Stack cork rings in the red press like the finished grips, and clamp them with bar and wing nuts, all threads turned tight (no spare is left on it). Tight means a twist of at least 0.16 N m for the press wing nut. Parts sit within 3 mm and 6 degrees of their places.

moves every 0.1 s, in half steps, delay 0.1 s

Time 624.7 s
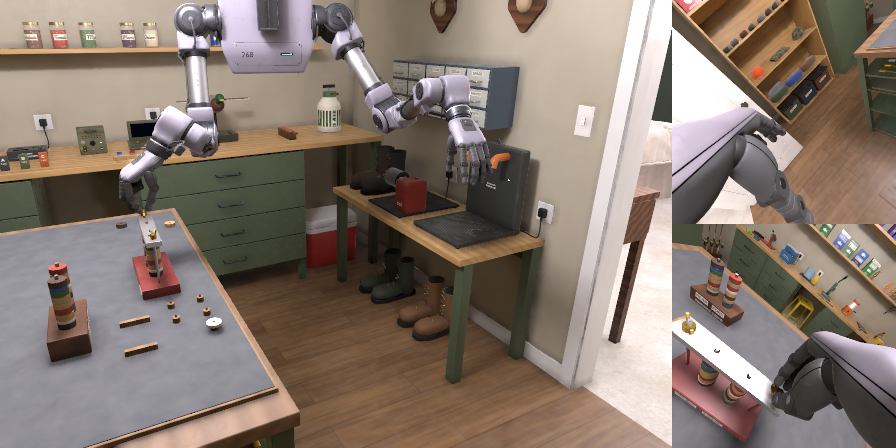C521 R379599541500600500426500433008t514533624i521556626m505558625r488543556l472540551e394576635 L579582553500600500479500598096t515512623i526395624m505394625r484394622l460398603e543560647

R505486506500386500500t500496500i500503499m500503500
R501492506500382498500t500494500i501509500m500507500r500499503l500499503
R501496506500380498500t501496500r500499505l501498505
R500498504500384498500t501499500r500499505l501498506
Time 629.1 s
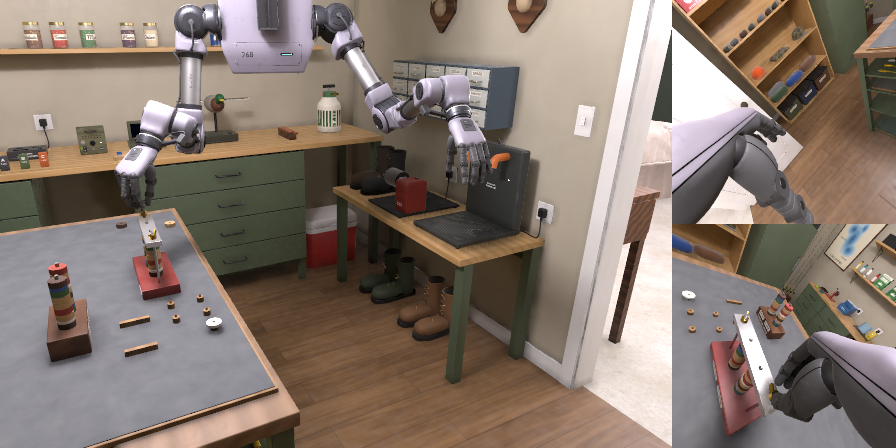C521 R380598542499600501482500402017t515530624i522560624m505563625r488541560l473539555e376576642 L579582553500600500479500598096t515512623i526395624m505394625r484394622l460398603e543560647

R499498506500384498500m500502500r500499505l500499504
R498498504500384498500r500499504l500499503
R498498504502382498500r500499503l500499502
R498498502502386498500
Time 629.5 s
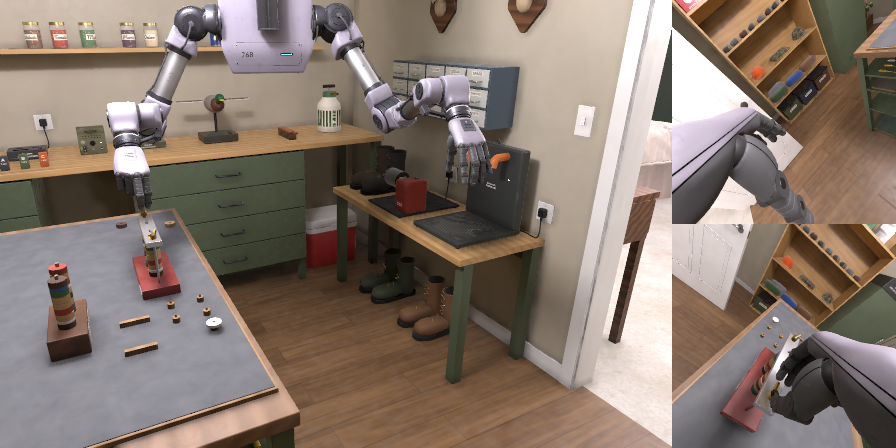C521 R380598543498600500563501422021t515529624i522564625m505565625r489540565l473538559e347565638 L579583553500600500479500598096t515512623i526395624m505394625r484394622l460398603e543560647

R496498502502382496500r500500501
R496498502502386496500
R496502502502396498500
R496510502502412498500t500501500m500498500
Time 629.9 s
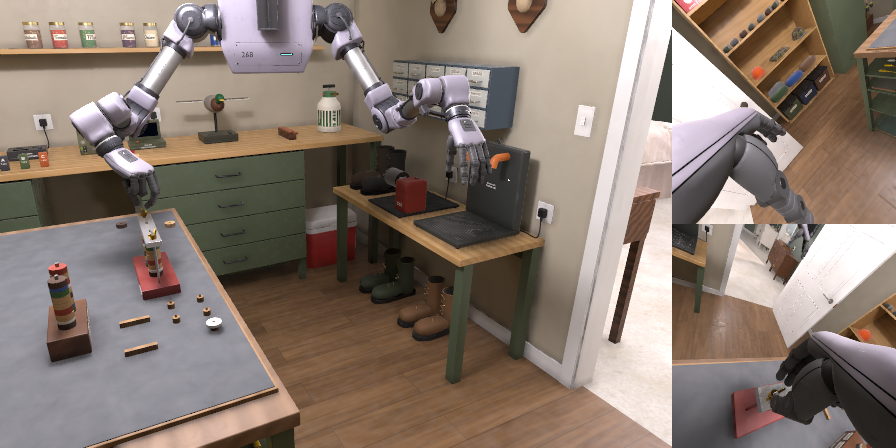C521 R379598543499600499600501494021t515529624i522564625m505565625r489540566l473538559e348559621 L579582553500600500479500598096t515512623i526395624m505394625r484394622l460398603e543560647

R498518500502440498500t500504500i500497500m500495500
R500522500502468500500m500495500
R500518502502492500500t500504500i500497500m500495500
R500510500502514500500t500503500i500497500m500495500
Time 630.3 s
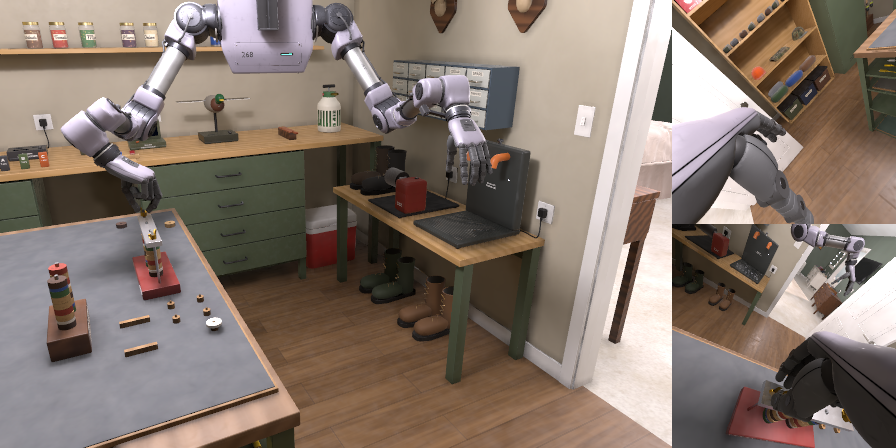C521 R379602544500600500598500522013t515533624i522562625m505560625r489540566l473538559e355560615 L579582553500600500479500598096t515512623i526395624m505394625r484394622l460398603e543560647

R500504500500550502500t500498500i500497500m500495500
R504500500500584502500i500496500m500500499
R502500500500600500500i500496500m500500499
R502500498500604500500i500496500
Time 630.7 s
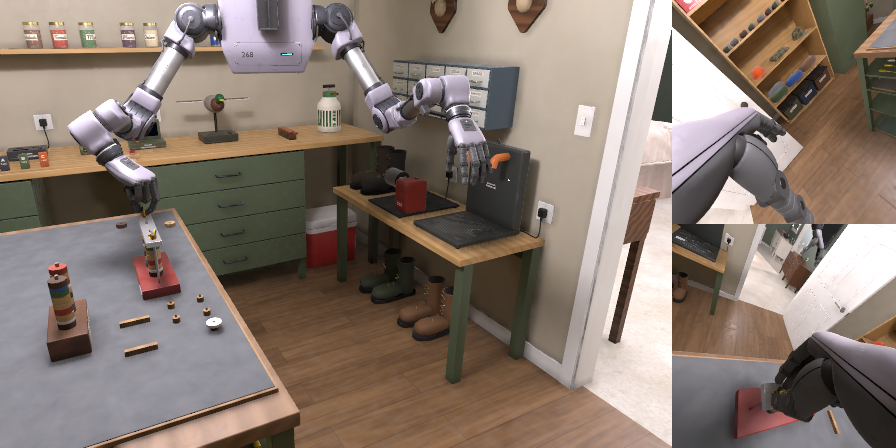C521 R380602543499600501595501469013t514531624i521557625m505560626r489540566l473538559e347561627 L579582553500600500479500598096t515512623i526395624m505394625r484394622l460398603e543560647

R502500496498606500500i500496500
R502500496498604500500i500496500
R502500496498602500500i500496500
R502502496498604500500t501504500i500499500m500497499
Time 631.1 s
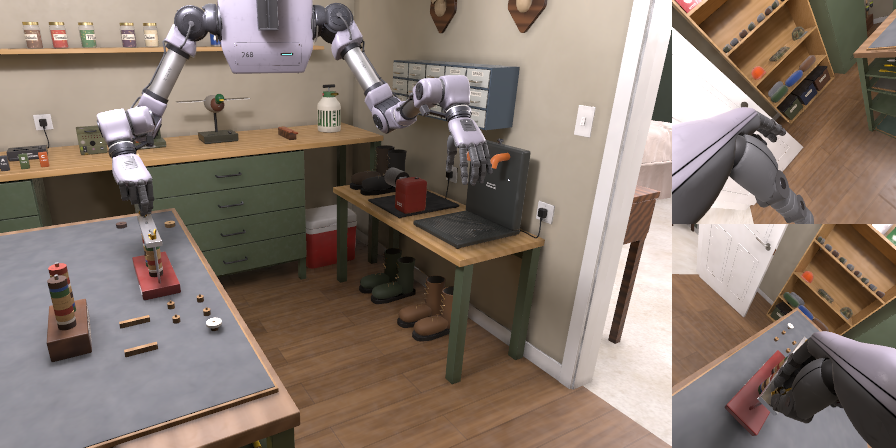C521 R380602543500600501546501411011t514530624i521553625m505560626r489540566l473538559e353568641 L579582553500600500479500598096t515512623i526395624m505394625r484394622l460398603e543560647

R500502496498606500500t501509498i500498499m500495498r500500498l500500498
R500502496500602502500t502515496i500496498m500493497r500500497
R500502496500602502500i500495497r500500497l500500497
R498500496500602502500t501513496i499494497m500493497r500500497
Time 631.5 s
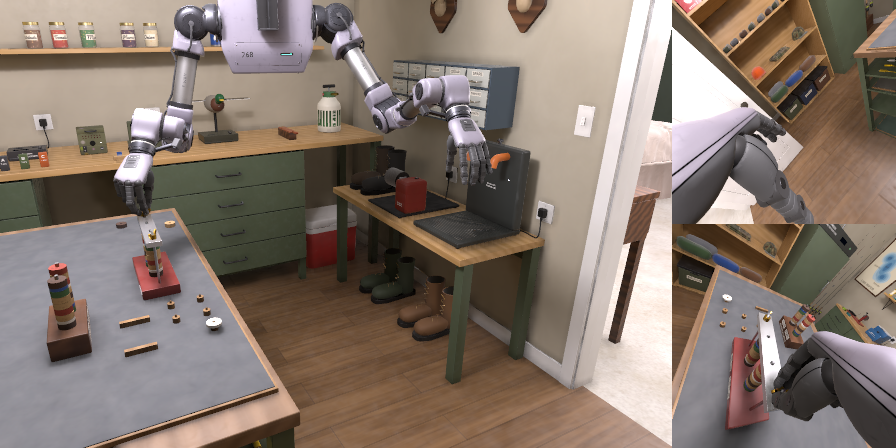C521 R380602542501600500469500405005t515534624i521552624m505558625r489540563l473538557e380577643 L579582553500600500479500598096t515512623i526395624m505394625r484394622l460398603e543560647

R498500496502602502500r500500497l500500498
R496500496502604502500m500493497r500500497l500500498
R496502496502602502500i500497499r500500497l500500498
R496502498502590504500t501509498i500498500m500494498
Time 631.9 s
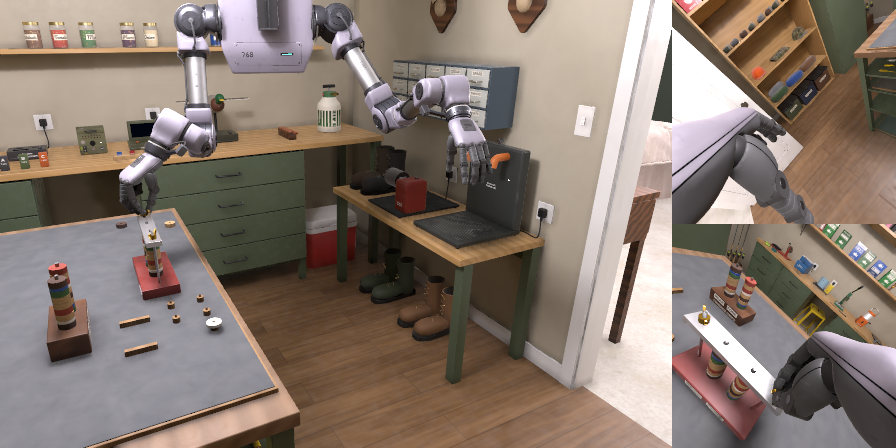C521 R379602541501600500412501453004t514535624i521550623m505558625r489540560l473538554e397575632 L579582553500600500479500598096t515512623i526395624m505394625r484394622l460398603e543560647

R498498498502540502500t500503499i500499500m500498499r500500501l500500501
R500494500502482502500t501500500i500501500m500501500
R502486502500432500500t501499500
R504480502500402500500i500502500m500502500
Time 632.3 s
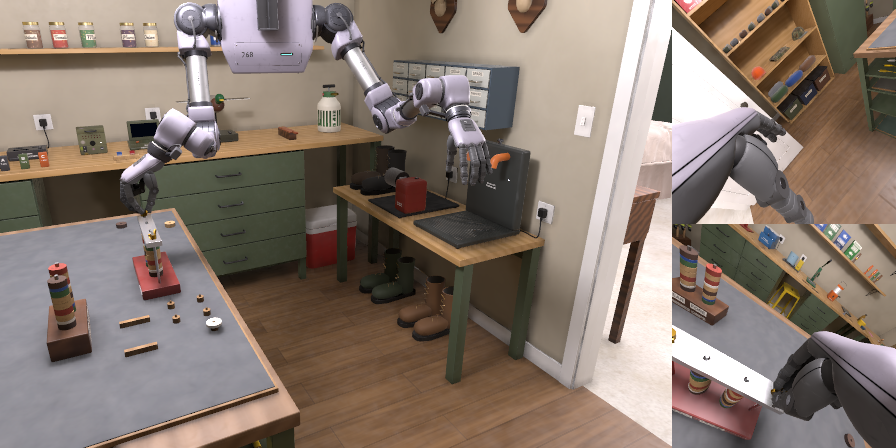C521 R379601541500600500414500449005t515534624i521550624m505558625r489540560l473538555e397575632 L579582553500600500479500598096t515512623i526395624m505394625r484394622l460398603e543560647

R502480504500390500500t500498500i500502500m500502500
R502484504500384500500t500495500i501509501m500505500r500500502l500500502
R502492504500382498500t500495500i501512501m500505500r500500504l500500503
R502496504500380498500i501510501r500500504l500500503
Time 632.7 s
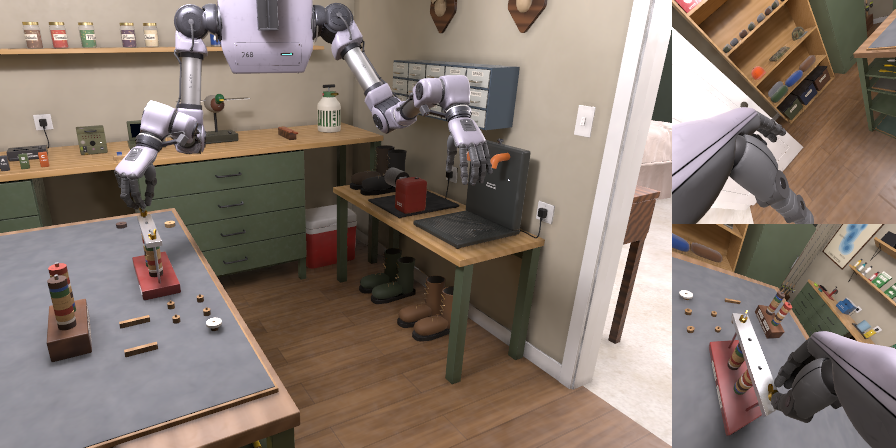C521 R380598542499600501481501402016t515530624i521558624m505563625r489540562l473538557e376576642 L579582553500600500479500598096t515512623i526395624m505394625r484394622l460398603e543560647

R501498506500384498500i501506501r500500503l500500502
R499498506500382498500r500500502
R498498504500384496500l500500501
R496496502502384496500i500501500
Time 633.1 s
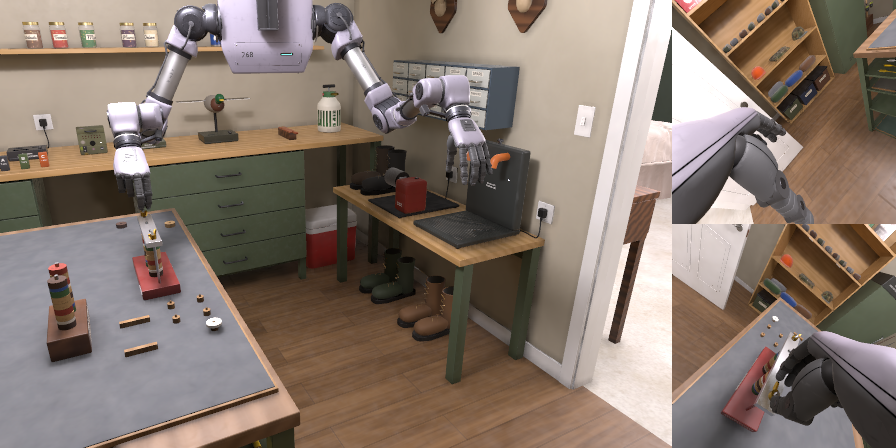C521 R380598543498600500564501423021t515529624i522564625m505564625r489540566l473538559e347564638 L579583553500600500479500598096t515512623i526395624m505394625r484394622l460398603e543560647

R496496502502384498500
R496498502500384498500
R498502502502398496500
R498508502502412498500i500499500m500499500
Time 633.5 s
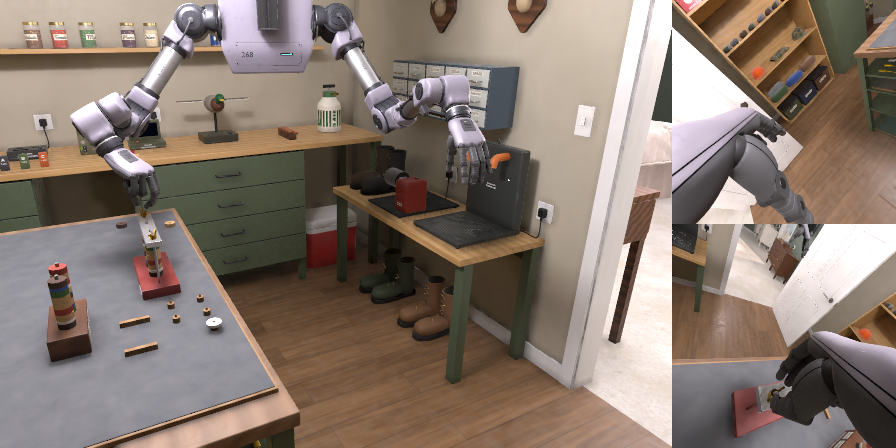C521 R379598544499600500600501493021t515528624i522565625m505564625r489540566l473538560e348559622 L579582553500600500479500598096t515512623i526395624m505394625r484394622l460398603e543560647

R498516500502438498500t500504500i500496500m500496500
R498524500502466500500
R500518500502492500500i500496500m500496500
R502508500500514500500t500503500i500496500m500496500
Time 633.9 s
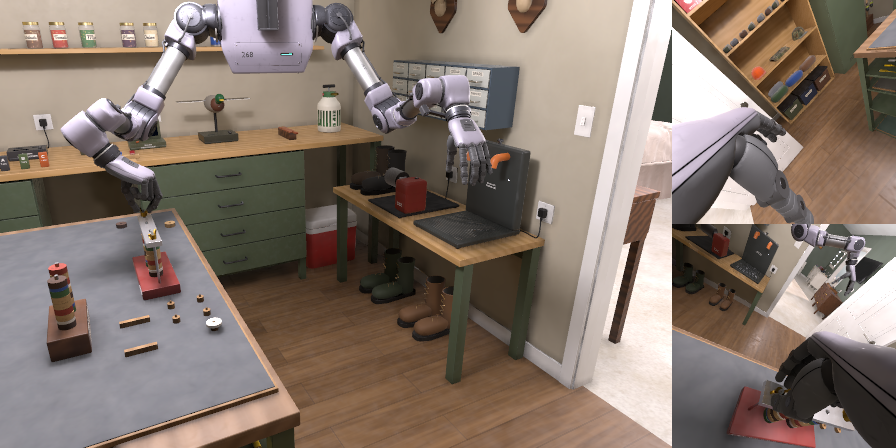C521 R379602544500600500598500522014t515532624i522561625m505561625r489540566l473538560e355560614 L579582553500600500479500598096t515512623i526395624m505394625r484394622l460398603e543560647

R502504500500550500500i500496500m500496500
R502502500500584500500t500498500i500496500m500501500
R502500500500600500500i500495500
R502500498500604500500i500495500
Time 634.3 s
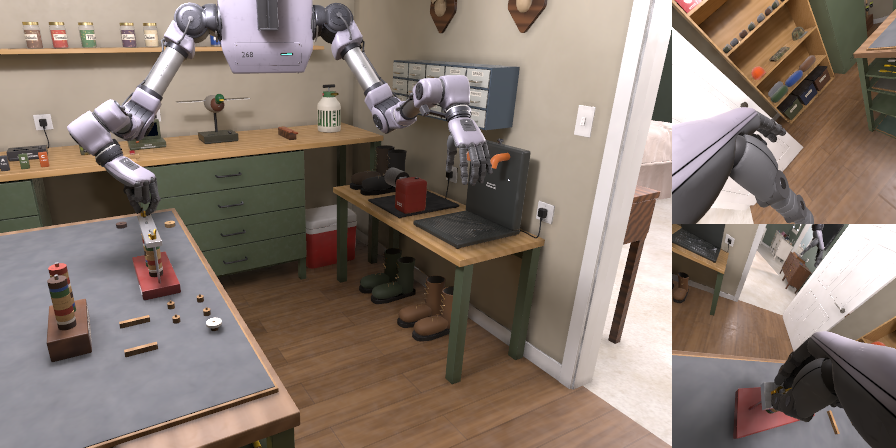C521 R379602543499600501595501470013t514531624i521556625m505562625r489540566l473538560e347561627 L579583553500600500479500598096t515512623i526395624m505394625r484394622l460398603e543560647

R502500496498606500500i500495500
R502500496498606500500t501504499i500499499m500498499
R502500496498604500500t501509498i500497498m500495498r500500498l500500498
R502502496498602500500t502514496i500495497m500493497r500500497
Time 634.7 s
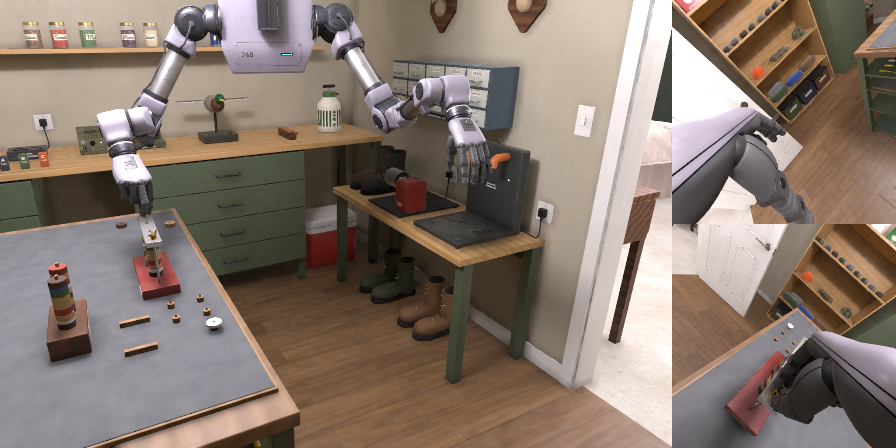C521 R380602543500600501546501411011t514532624i521553625m505561625r489540565l473538559e353568641 L579582553500600500479500598096t515512623i526395624m505394625r484394622l460398603e543560647

R502500496498604500500i500494498r500500497l500500497
R500500496500602502500t502511497m500495498r500500497
R499500494500604502500r500500497l500500498
R497500494500604502500i500495498m500495498r500500497l500500498
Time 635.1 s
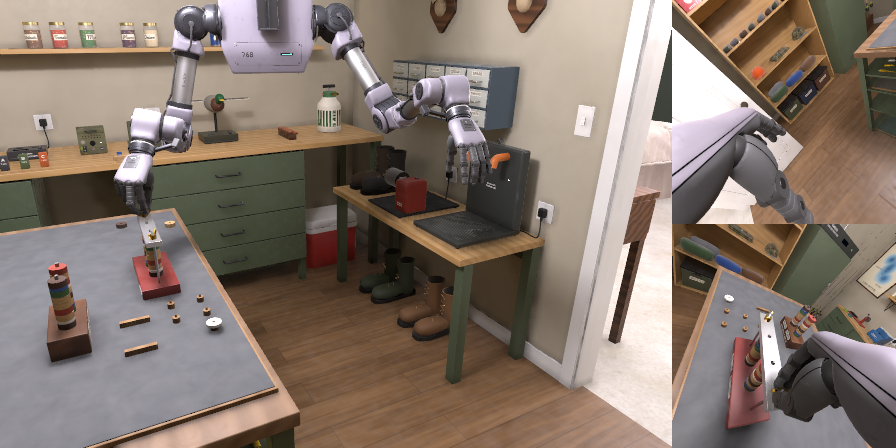C521 R380603542501600500471500404005t515534623i521551624m505558624r489540561l473538556e379577643 L579582553500600500479500598096t515512623i526395624m505394625r484394622l460398603e543560647

R498500496502606502500t501511497r500500497l500500498
R498500496502604504500r500501497l500500498
R496502496502604504500l500501498
R496502498500598502500t501512497m500495499r500501498l500501498
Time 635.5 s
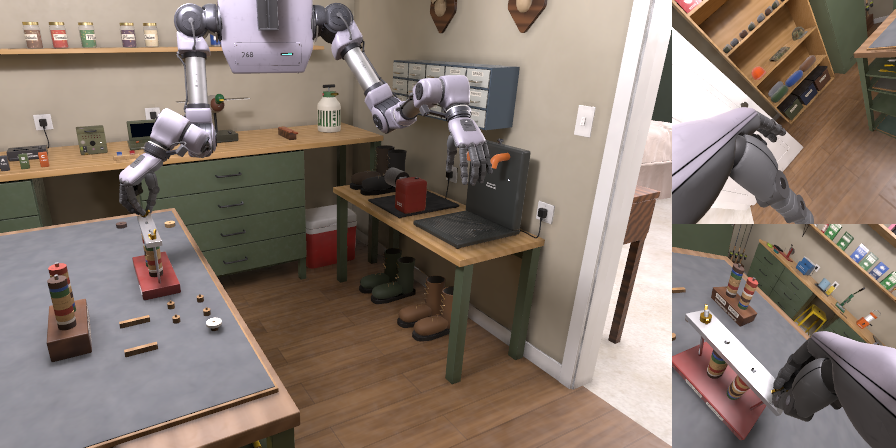C521 R379603541501600500412501453005t514535623i521551624m505558624r488541558l473538553e397575632 L579582553500600500479500598096t515512623i526395624m505394625r484394622l460398603e543560647

R496502498500560502500r500501498l500501498
R498502500502522502500
Rt503512496i500499500r500502499l500501499
R498502500502500500500
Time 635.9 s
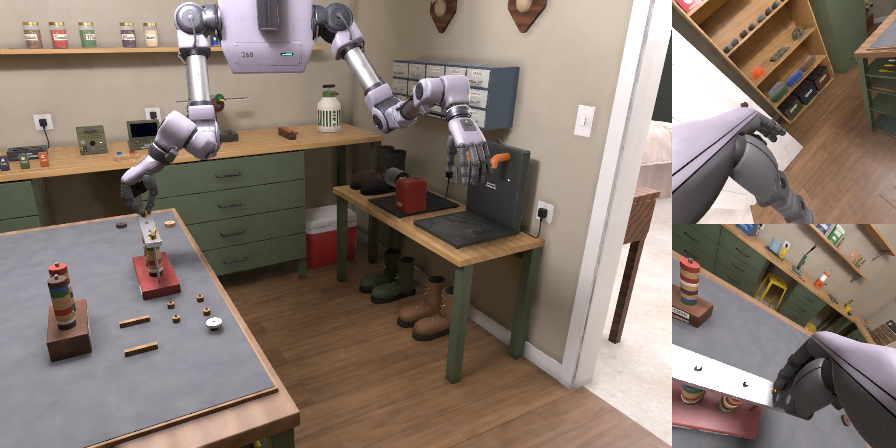C521 R379602541500600499402500478003t514535624i521549623m505557625r488542556l473539551e399573626 L579582553500600500479500598096t515512623i526395624m505394625r484394622l460398603e543560647

R498502500502498500500t502509497m500496498
R500500500502480500500t500503499m500499499r500499500
R500496500502458500500t499500500i500500499m500501500l500499500
R502488502502428500500t499499500i500500499
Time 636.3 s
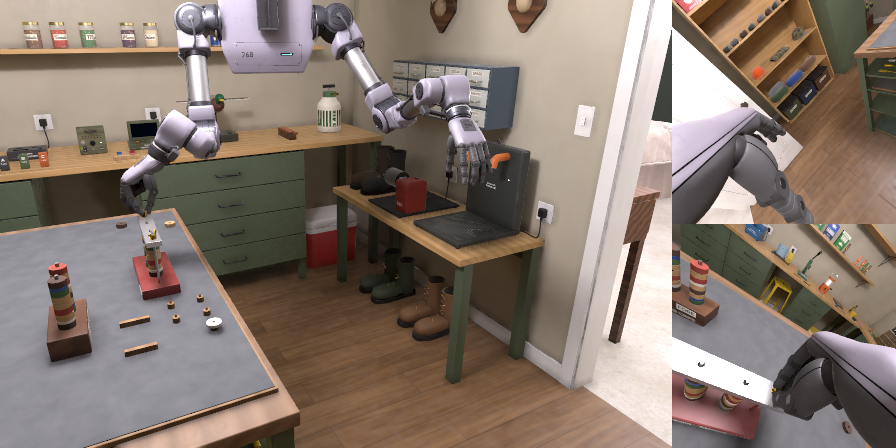C521 R379602541500600500407500463003t514535624i521550624m505557624r488542556l472539551e398574629 L579582553500600500479500598096t515512623i526395624m505394625r484394622l460398603e543560647

R504480504500402500500t500498500i500501499m500502500
R504480504500388498500i500501500m500502500
R504484504500384498500t500496500i500505501m500504500r500499502l500500502
R502490504500382500500t500495501i501512502m500506501r500499505l500499504
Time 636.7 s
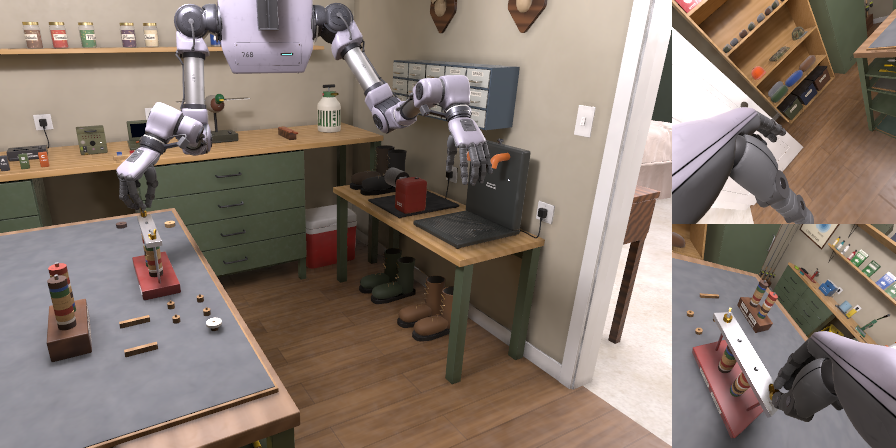C521 R380598542500600501460501408008t514533624i521552623m505560624r488542556l473539552e383577640 L579582553500600500479500598096t515512623i526395624m505394625r484394622l460398603e543560647

R503496506500382500500t501496501i501512502r500499506l500499505
R501498506500382498500i501509501r500499506l500499505
R498498504500384496500r500499505l500500504
R496500504502384496500r500499504
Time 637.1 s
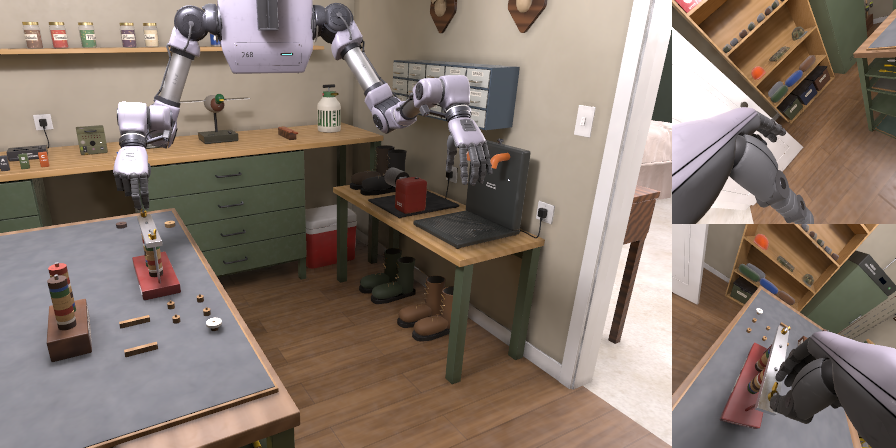C521 R380598543498600500546501411021t515529625i522564625m505565625r489540564l473537558e352568641 L579583553500600500479500598096t515512623i526395624m505394625r484394622l460398603e543560647

R498498504502386498500
R498498502502386498500r500500501l500500501
R496498502502386496500
R496502500502394496500
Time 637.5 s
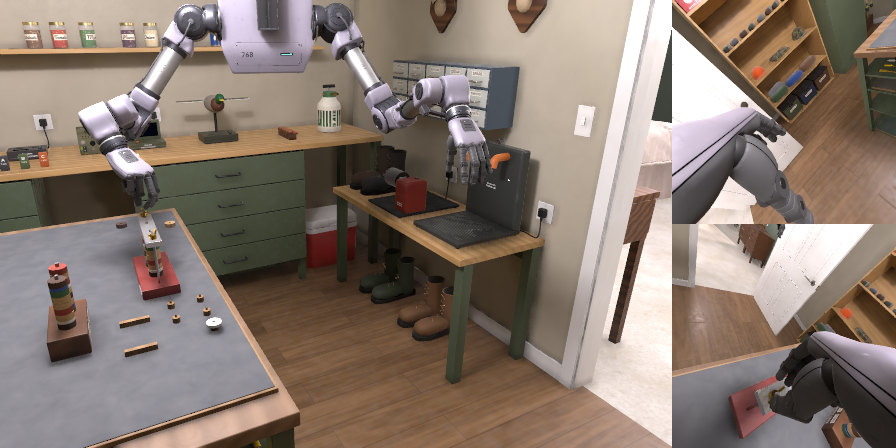C521 R379598544499600500597501476021t515528625i522564625m505565625r489540566l473538559e345559626 L579582553500600500479500598096t515512623i526395624m505394625r484394622l460398603e543560647

R496508500502412498500t500503499m500499500
R498518502502442498500t500506499i500496500m500495500
R498522500502470500500t500505500
R500518502502492502500i500496500m500495500
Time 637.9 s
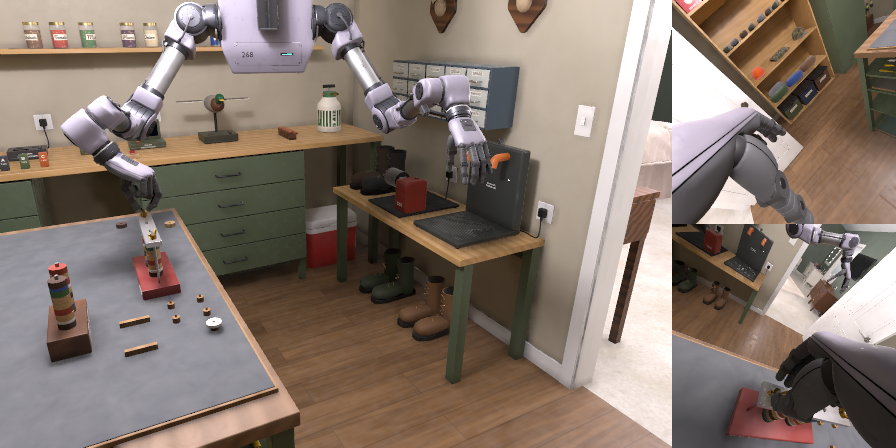C521 R379602544500600500598500521013t515533624i522562625m505561625r489540566l473538560e354560615 L579582553500600500479500598096t515512623i526395624m505394625r484394622l460398603e543560647

R502508500500512500500t500503500i500496500m500495500
R502504500500550500500t500499500i500496500m500495500
R504502500500586500500i500496500m500499500
R504500500500602500500i500496500m500500499
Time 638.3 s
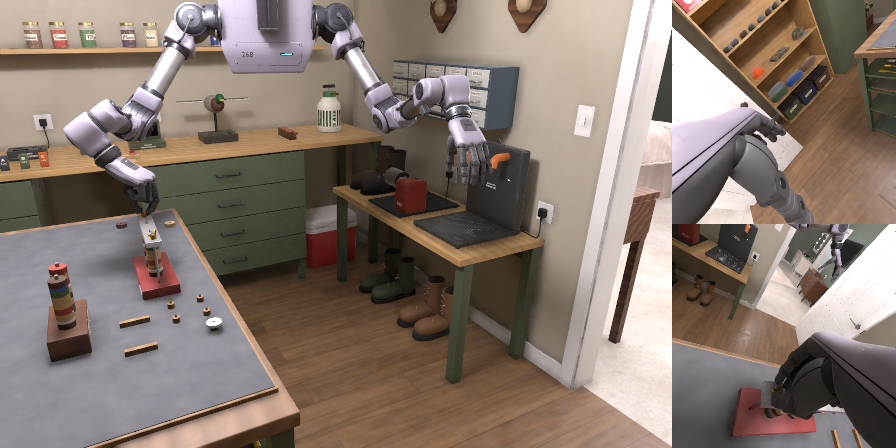C521 R379603543499600500599501488010t515532624i521557625m505558626r489540566l473538560e349561623 L579582553500600500479500598096t515512623i526395624m505394625r484394622l460398603e543560647

R502500498500604500500i500496500
R502500496500604500500i500495500
R502500496498606500500t501503499i500500499m500498499
R502502496498604500500t501509498i500498499m500495499r500500499l500500499
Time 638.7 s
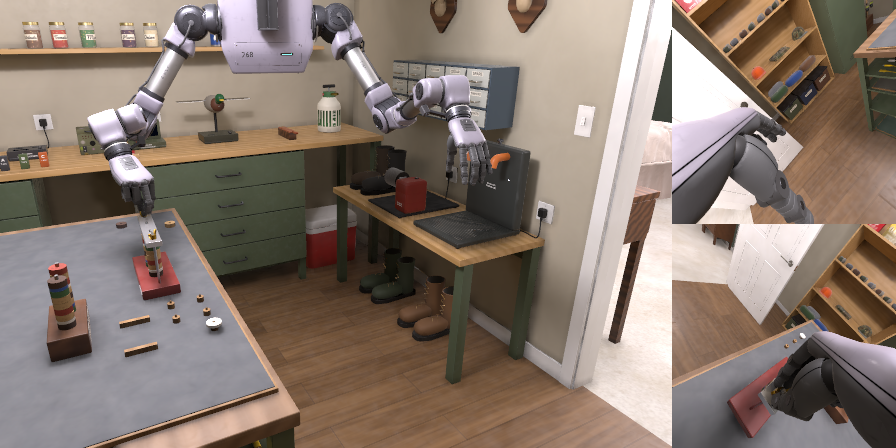C521 R380602543500600501562501422010t514532624i521553625m505560625r489540566l473538560e349566639 L579582553500600500479500598096t515512623i526395624m505394625r484394622l460398603e543560647

R502502496498604500500t502514496i500496498m500493497r500500497l500500497
R500500496498602500500t502515496i500494498m500493497
R500500496500602502500m500493497r500500497l500500497
R499502494500604502500t501513496r500500497l500500498
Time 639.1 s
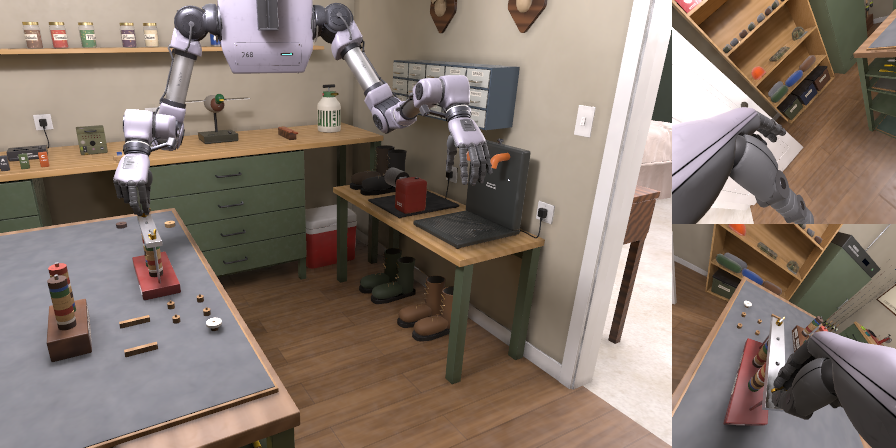C521 R380603542501600500489500401005t515535624i521552624m505558625r489540563l473538556e372576644 L579582553500600500479500598096t515512623i526395624m505394625r484394622l460398603e543560647

R499502494500604502500l500500498
R498502496502604502500r500500497l500500498
R496502496502602502500m500493497l500501498
R496502496502604502500r500501497l500501498
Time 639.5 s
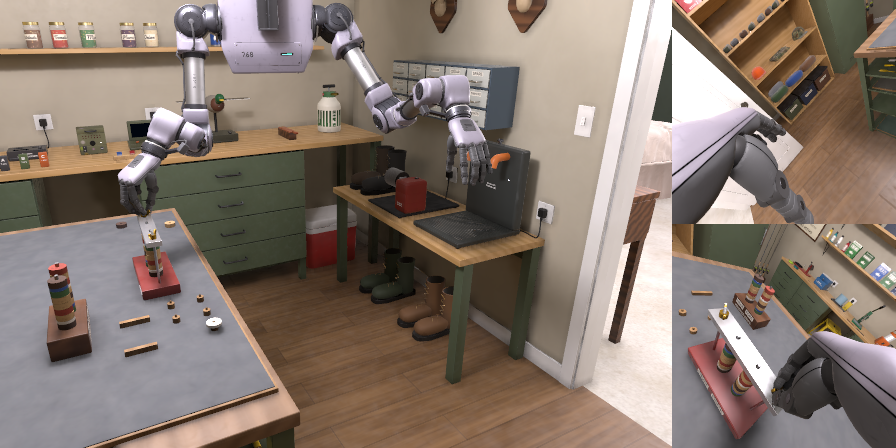C521 R379603541502600499423501436004t515535624i521551624m505558625r489540559l473538554e393576636 L579582553500600500479500598096t515512623i526395624m505394625r484394622l460398603e543560647

R496502496502594502500t501510497i500498499m500495498
R498500498502540502500t500503499i500499500m500498499r500500501l500499500
R500496500502482502500t501500500i500501500m500501500l500499501
R502488500502432502500t501499500i500502500
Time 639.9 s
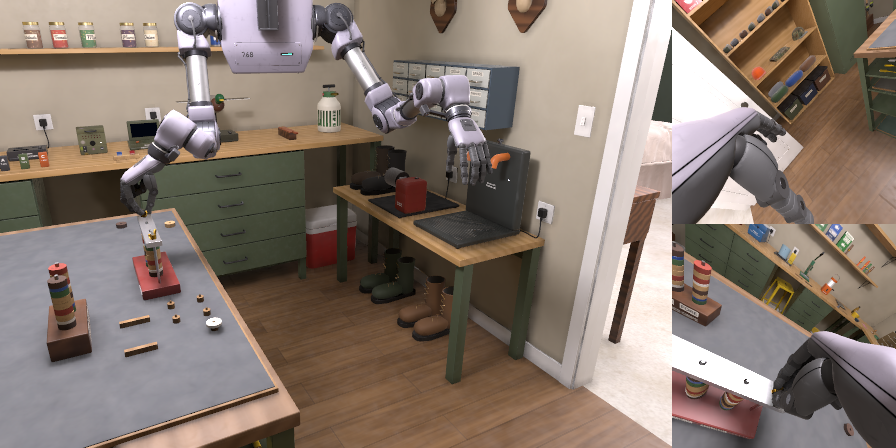C521 R379602541500600500407500464005t515534624i521551624m505558625r489540559l473538553e398574630 L579582553500600500479500598096t515512623i526395624m505394625r484394622l460398603e543560647

R504478502502402500500i500502500m500502500l500500501
R504480504500390500500t500497500i500505501m500503500r500500502l500500502
R502484504500382500500t500494500i501511501m500506500r500500504l500500503
R503492506500384498500t500495500i501511501r500500505l500500504
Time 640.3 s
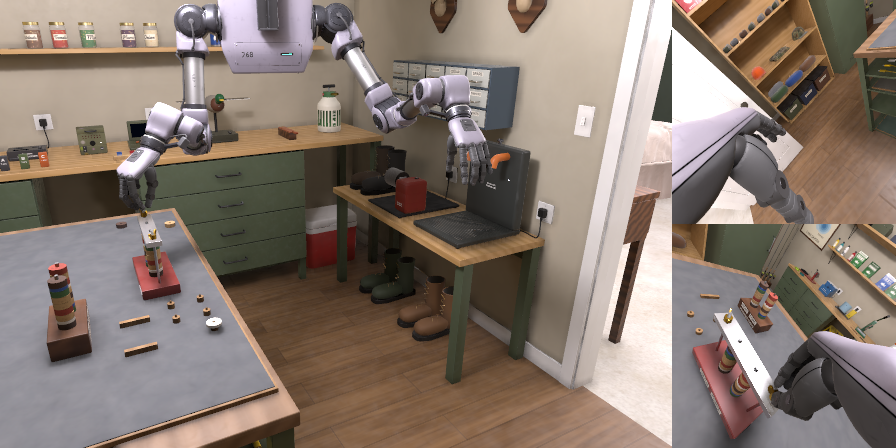C521 R380598542499600501461500408012t515532624i521556624m505561625r489540561l473538555e383577641 L579582553500600500479500598096t515512623i526395624m505394625r484394622l460398603e543560647

R500496504500384498500t500497500r500500504
R501500506500382498500l500500502
R498498504500382498500i500502500l500500502
R498498504502384498500r500500501
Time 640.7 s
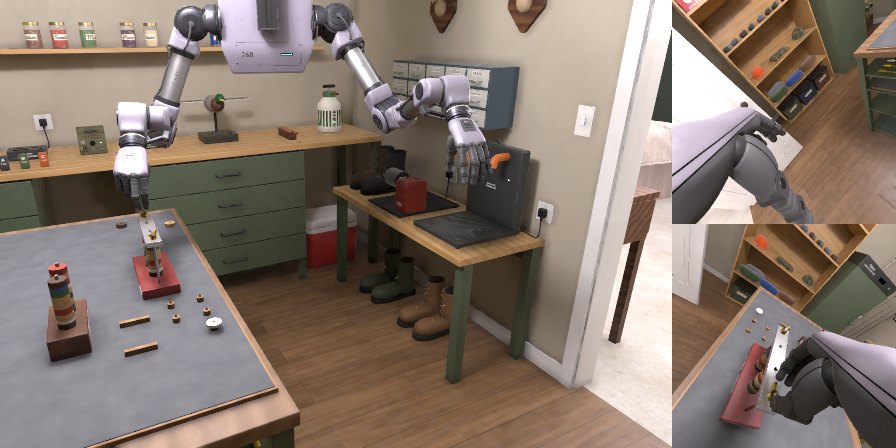C521 R380598543498600500546501411021t515529624i522564625m505565625r489540565l473538559e352568641 L579583553500600500479500598096t515512623i526395624m505394625r484394622l460398603e543560647

R498498502502386498500
R496498502502382496500
R496498502502386496500
R496502502502398498500
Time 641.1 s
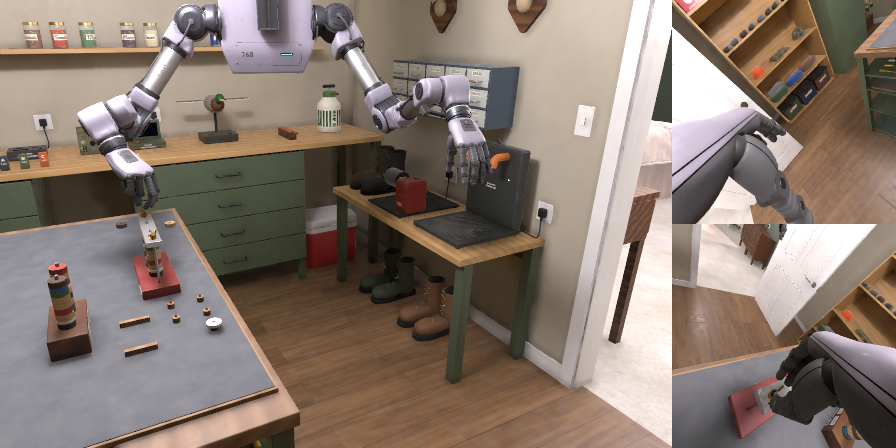C521 R379598543499600499597501476021t515528624i522565625m505565625r489540566l473538560e345559626 L579583553500600500479500598096t515512623i526395624m505394625r484394622l460398603e543560647

R498510502502412498500t500501500m500499500
R498518502502440498500t500505500i500496500m500496500
R498522500502468500500m500496500
R500516500502492502500t500504500i500496500m500495500
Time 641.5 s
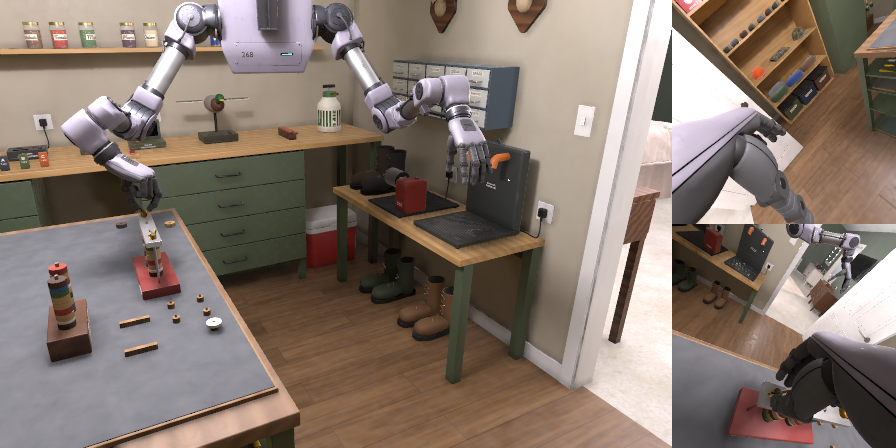C521 R379602544500600499598500522015t515532624i522562625m505561625r489540566l473538560e354560615 L579582553500600500479500598096t515512623i526395624m505394625r484394622l460398603e543560647

R502508500502514500500t500504500i500496500m500495500
R502504500500550500500t500499500i500496500m500498500
R502502500500584502500i500496500m500501500
R502500500500602500500i500496500
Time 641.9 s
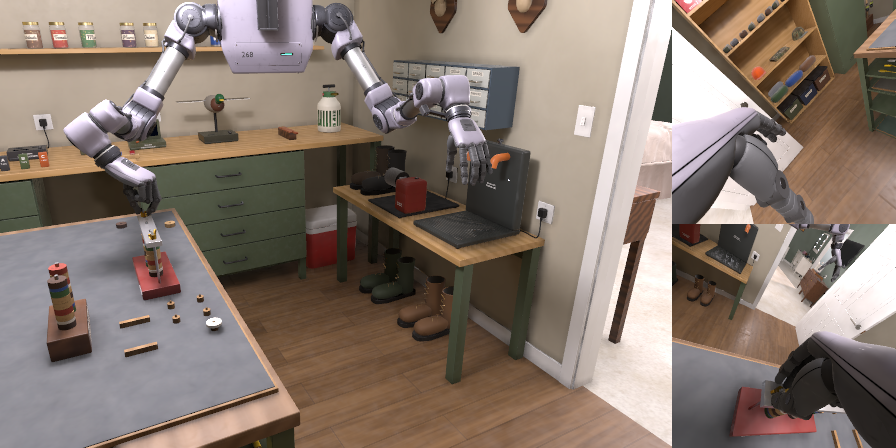C521 R379603543499600500599501488012t515532624i521558625m505560626r489540566l473538560e349561623 L579582553500600500479500598096t515512623i526395624m505394625r484394622l460398603e543560647

R502500498500604498500i500496500
R502500498498604498500i500496500
R504500496498606500500i500495500
R502500496498604500500t501506499i500498499m500497499l500500499
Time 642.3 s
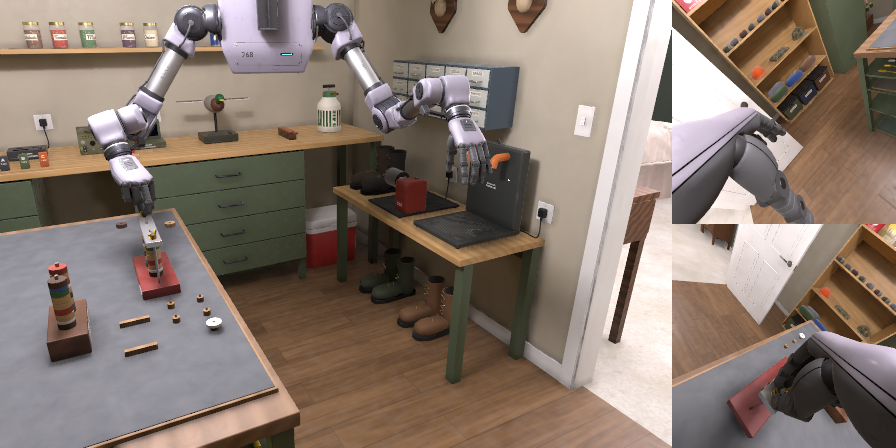C521 R380603543500600501562501422012t514531624i521554626m505562626r489540566l473538560e349566639 L579583553500600500479500598096t515512623i526395624m505394625r484394622l460398603e543560647

R502502496498604500500t502511497i500497498m500494498r500500497l500500498
R500502496500602502500t502516495i500496497m500492497l500500497
R502500496500604502500i500495498r500500497
R499500494500602502500i500494498r500500497l500500498
